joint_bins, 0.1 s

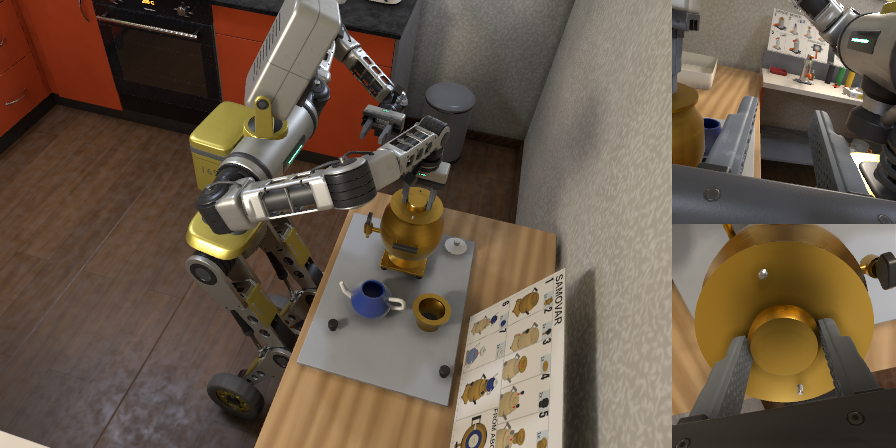R joints 118 -4 -107 78 -58 80 -18, 402 90 236, 0 -1 -100, -100 -5 0, 51. L joints 68 109 -95 127 5 74 -118, 229 231 277, 1 -99 12, -100 -1 0, 40. Torso joints 356. Base. Camera 550 -925 1202, -23 65 -73, 93 38 5

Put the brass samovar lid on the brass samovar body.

128 129 128 130 128 126 129 158 128 128 128 128 128 128 128 92 128 128 128 128
